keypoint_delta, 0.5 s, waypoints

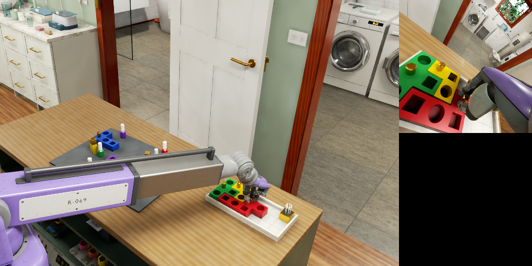R 236 929 1086, -3 100 -5, 75 6 66, 9, tips 14 31 122, 24 52 121, 7 56 122, -8 29 65, -17 31 57. Base. Camera 982, 3 52 86, 100 -5 0

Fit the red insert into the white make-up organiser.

R500501500484498486516500514t501494500i500515503m500514500r500500508l499501509 B500500500
